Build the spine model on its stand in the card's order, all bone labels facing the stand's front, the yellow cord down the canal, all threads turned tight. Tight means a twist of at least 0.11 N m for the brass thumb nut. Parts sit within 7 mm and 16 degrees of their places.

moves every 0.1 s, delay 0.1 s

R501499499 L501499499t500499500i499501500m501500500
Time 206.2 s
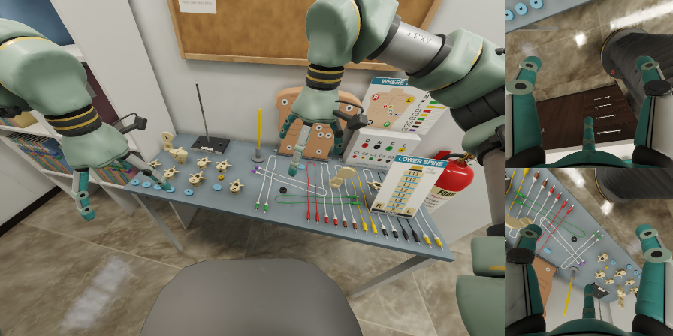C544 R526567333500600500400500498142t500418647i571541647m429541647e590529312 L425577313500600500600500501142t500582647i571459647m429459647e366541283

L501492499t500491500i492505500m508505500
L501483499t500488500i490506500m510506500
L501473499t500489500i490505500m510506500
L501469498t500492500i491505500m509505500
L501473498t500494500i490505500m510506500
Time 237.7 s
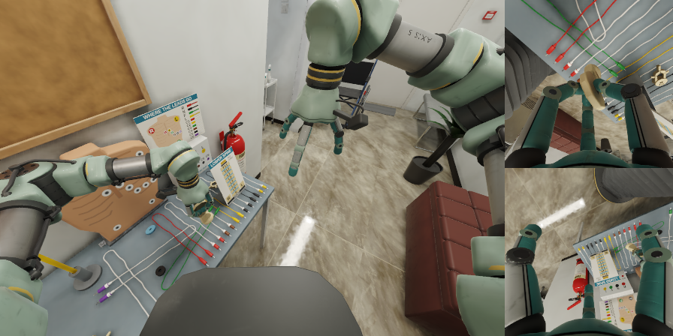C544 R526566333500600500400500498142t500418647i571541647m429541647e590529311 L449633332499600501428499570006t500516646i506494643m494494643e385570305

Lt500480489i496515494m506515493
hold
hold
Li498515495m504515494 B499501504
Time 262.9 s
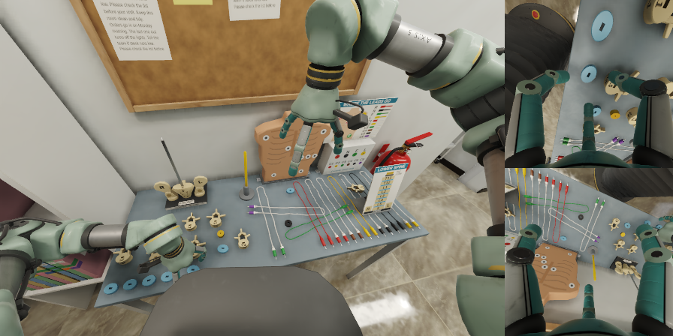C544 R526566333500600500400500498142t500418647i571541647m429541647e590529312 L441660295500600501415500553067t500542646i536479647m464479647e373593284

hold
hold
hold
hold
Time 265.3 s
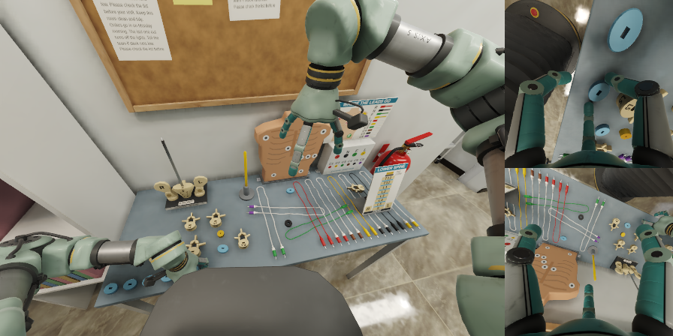C544 R526566333500600500400500498142t500418647i571541647m429541647e590529312 L442673292501600500414501551058t500535647i532482647m466480647e374600280

Lm505503500
Lm505503500
Lt500495498i494504498m507504498
Lt500492498i491505497m510506497
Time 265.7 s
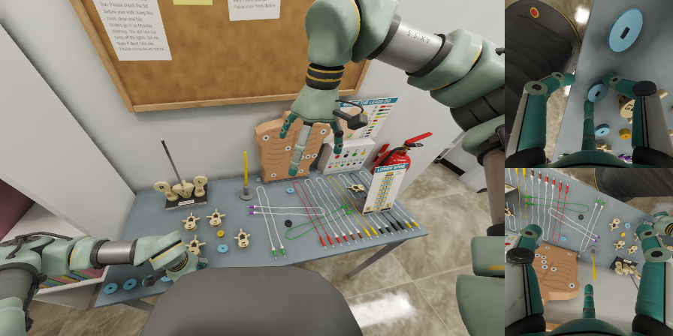C544 R526566333500600500400500498142t500418647i571541647m429541647e590529312 L442673292501600500414500551050t500532647i528484647m470482647e374600280

L500492499t500494498i494503498m506504498
L500479500t500496499m504504499e499488509
L498461507t500498500i501499501m501505500
L493446519i503499501m500504500
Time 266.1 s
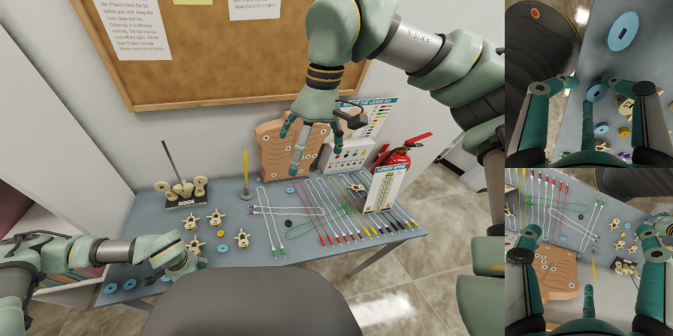C544 R526566333500600500400500498142t500418647i571541647m429541647e590529311 L442670292500600500414500551043t500530646i521488645m472482646e374599280

L488436532500499501500t500499500i503498501
L485431540500498501500i503498501m501502500
L484429542499497500500t500499500m501502500
L484428543499496500500i502499501m500502500
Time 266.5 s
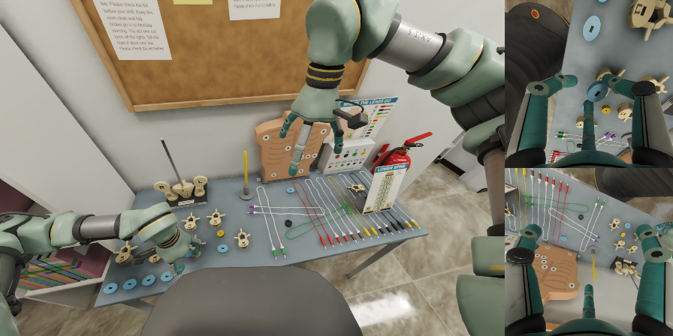C544 R526566333500600500400500498142t500418647i571541647m429541647e590529311 L438651302500600500414500550047t500531647i525486646m470482647e371587285

L484427543500495500500
L484427543500495500500m501501499
L484427543500494500500t500499499
L484428544500494500500
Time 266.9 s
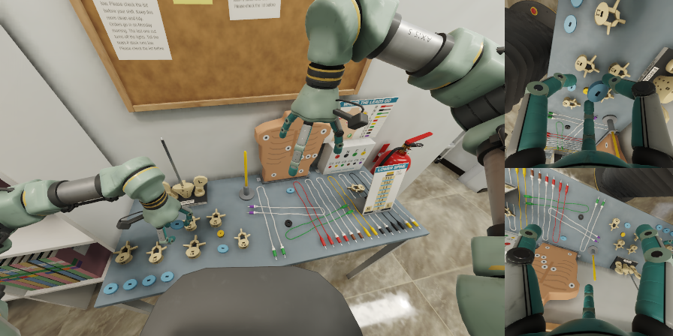C544 R526566333500600500400500498142t500418647i571541647m429541647e590529311 L433628316500600500411500546048t500532647i526485647m470483647e369573287

L485429545500494500500
L484430546500494500500m500501500
L484431548500494500500t500498500i499501500m502502500
L484432550500494501500t500497499i498501499m503503499
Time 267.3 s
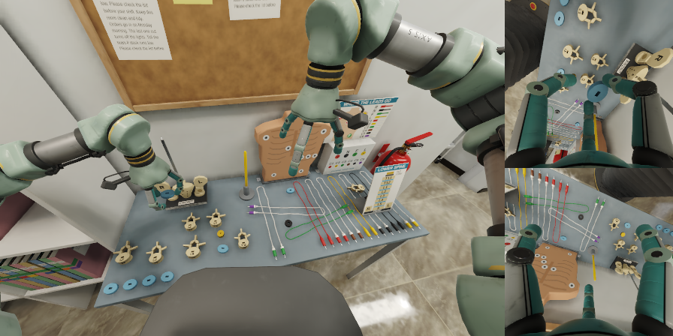C544 R526566333500600500400500498142t500418647i571541647m429541647e590529311 L427606331500600500408500540048t500532646i526485647m470482647e370560291

L484435553500495501500m504503499
L483438556500495501500m503503499
L482444560501496500500t500498500
L482451564501497500500i501500500
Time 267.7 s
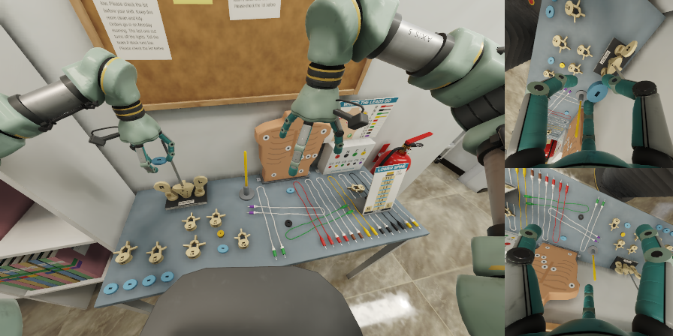C544 R526566333500600500400500498142t500418647i571541647m429541647e590529311 L422586348500600499406500534046t500531646i524486646m471482646e376546296

L484462563m502502499
L486474557501498501500t500499500m501502500
L490485542i501499501
L494492524
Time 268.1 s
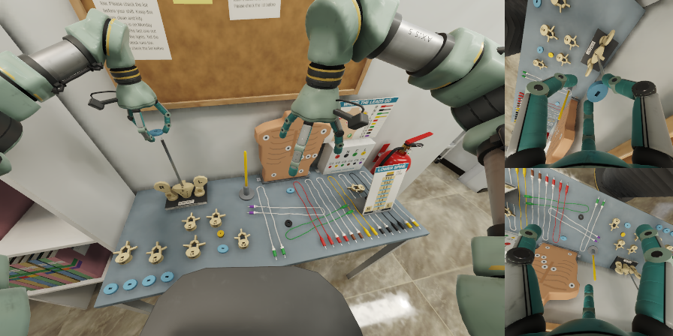C544 R526566332500600500400500498142t500418647i571541647m429541647e590529311 L417575368501600499405501532047t500531647i525486646m470482646e388534304

hold
hold
hold
Li501500500m501501500
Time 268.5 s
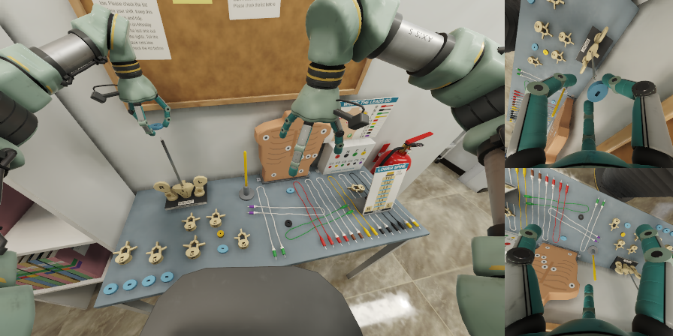C544 R526566332500600500400500498142t500418647i571541647m429541647e590529311 L416573372500600499405500532048t500531647i526485647m470482647e393532307

L501502499
L501513498501502500500
L501524497501503499500
L500529497501503499500
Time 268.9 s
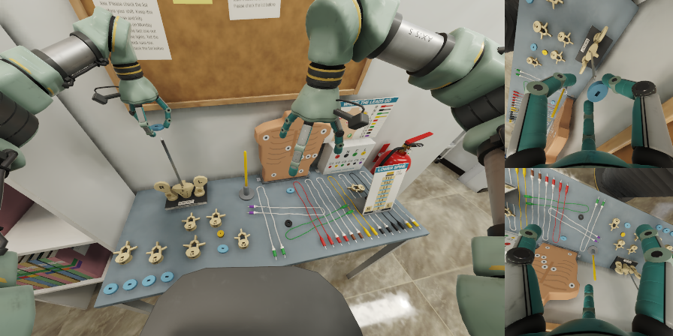C544 R526566332500600500400500498142t500418647i571541647m429541647e590529311 L416575372500600500405500532048t500531647i527485647m470482647e393533307

L500526497t500499500
L500522498
L501519498501500500500
L501518498503500500500
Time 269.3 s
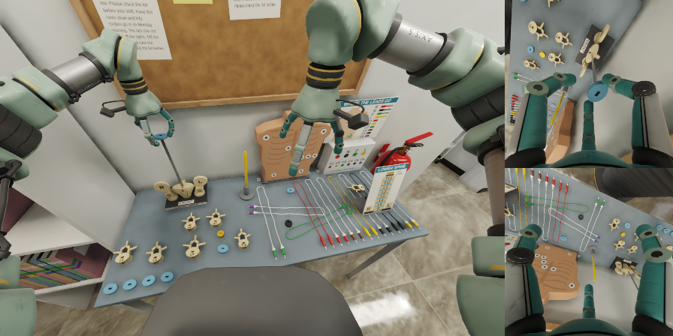C544 R526566332500600500400500498142t500418647i571541647m429541647e590529311 L416584372500600500406500534048t500531647i527485647m470482647e390539307

L501517497506500501500
L501514497512500502500
L501511496518500503500
L501508495523500504500
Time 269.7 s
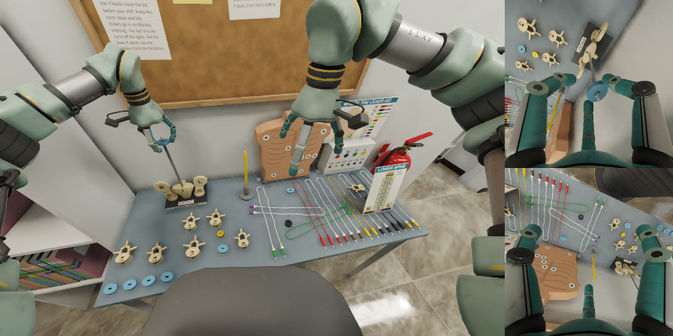C544 R526566332500600500400500498142t500418647i571541647m429541647e590529311 L416590372499600508406496534048t500531647i527485647m470482647e386544305

L501507495524500504500
L501506496524500504500
L502506497522500503500
L502506497516500502500
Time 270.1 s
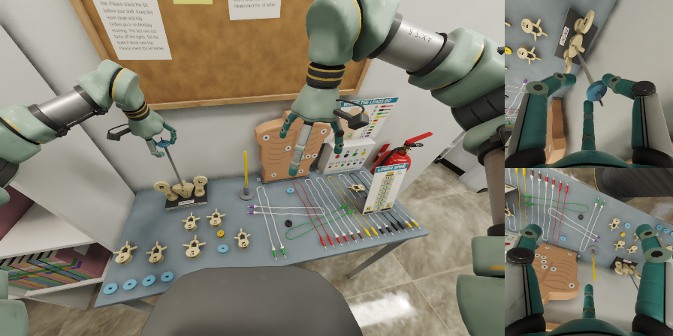C544 R526566332500600500400500498142t500418647i571541647m429541647e590529311 L416592372495594533407484532048t500531647i527485647m470482647e377551298

L502508498508500501500
L501514499499500500500
L501524499493500499500
L501539499492500499500
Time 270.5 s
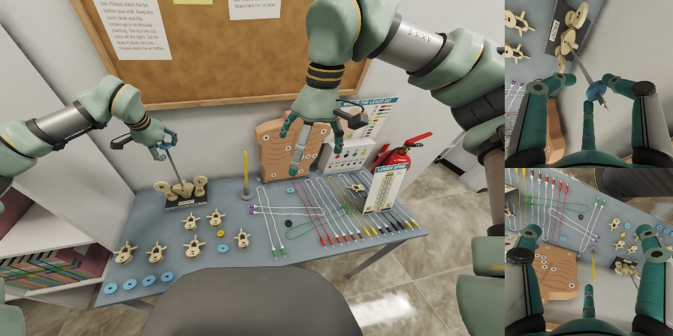C544 R526566333500600500400500498142t500418647i571541647m429541647e590529311 L416596372493591541407480530048t500531647i527485647m470482647e373555295

L501554499
L500565499
L500570498500500500500
L500572498
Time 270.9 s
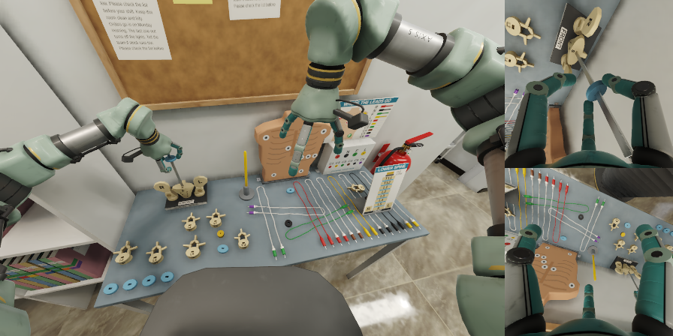C544 R526566332500600500400500498142t500418647i571541647m429541647e590529311 L416613372494593535407482531048t500531647i527485647m470482647e374562296

L501572498
L501572498
L501568499
L501557498
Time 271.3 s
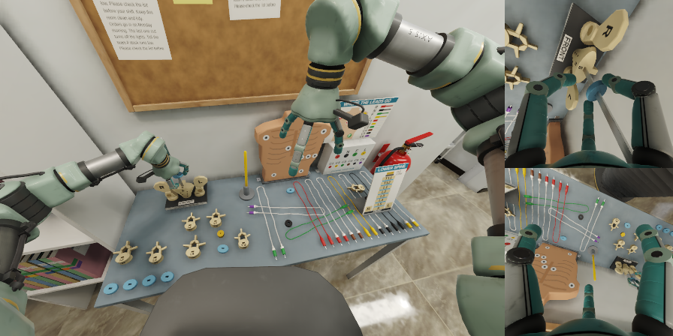C544 R526566332500600500400500498142t500418647i571541647m429541647e590529311 L416636372494593536407482531048t500531647i527485647m470482647e375575295

L501542498
L500525498
hold
hold
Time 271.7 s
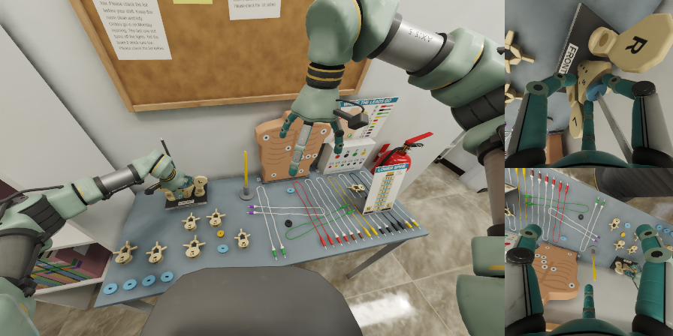C544 R526566332500600500400500498142t500418647i571541647m429541647e590529311 L416650371494593536407482531048t500531647i527485647m470482647e377584294

hold
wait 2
Lm500501500
Lt500500501m500500501
L501501499t500502500i501499500m499499500
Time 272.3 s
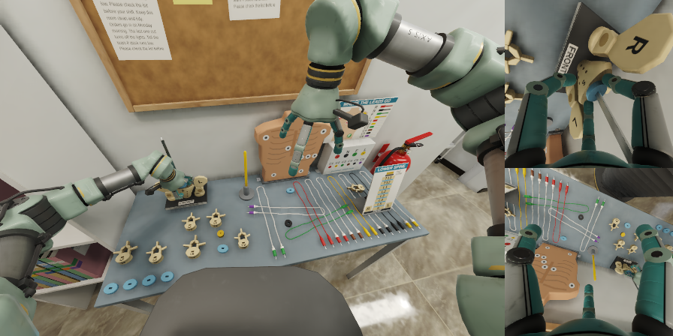C544 R526566333500600500400500498142t500418647i571541647m429541647e590529311 L416650372494593537407482531048t500531647i527485647m470482647e377584294

Lt500503500i503498500m497498500
Lt500505500i504498500m496498500
Lt500510500i508495500m492495500
Lt500512500i508495500m490494500
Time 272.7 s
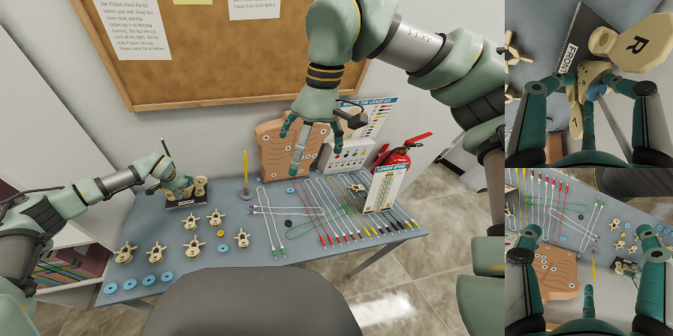C544 R526566333500600500400500498142t500418647i571541647m429541647e590529311 L416650372494593537407482531053t500533647i529484647m468482647e377584294

Lt500511500m490494500
Lt500505500m492495500
Lt500499500
Lm500499500
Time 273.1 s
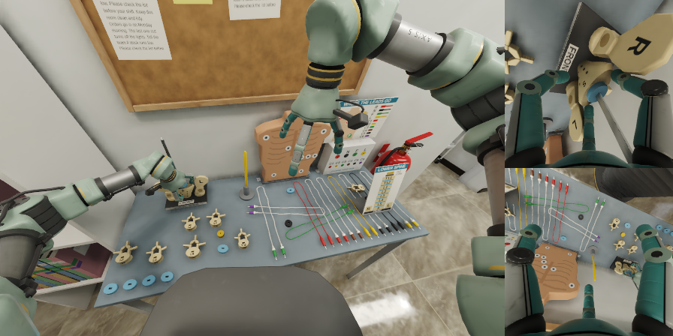C544 R526566333500600500400500498142t500418647i571541647m429541647e590529311 L416650372494593536407482531074t500546647i536479647m458476647e378585294

Lm503502500
L501494493m504502500
L503489484t500499500m503502500
L507486469499500500500
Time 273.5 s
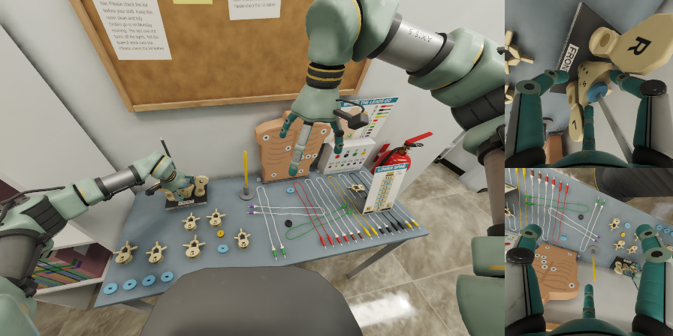C544 R526566332500600500400500498142t500418647i571541647m429541647e590529311 L416650371494593536407482531073t500543647i537479647m459476647e378584294

L513488454496500500500e486490488
L519495442491501499500m502501500e488491490
L523503435485502498500m503502500
L526511433481503497500
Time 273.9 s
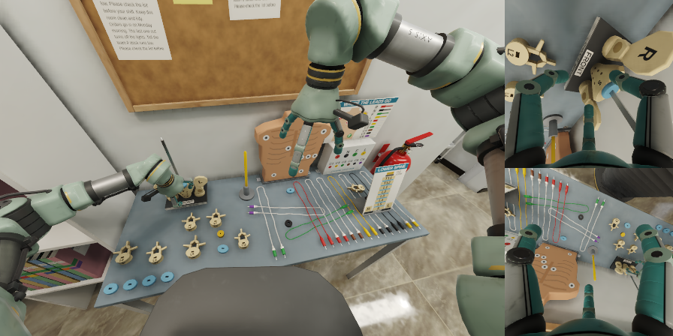C544 R526566332500600500400500498142t500418647i571541647m429541647e590529311 L419647360495594533407483532071t500543647i537479647m461477647e373582290

L527515432478503497500
L528518432479504497500
L529519431481504498500
L528519432486504498500
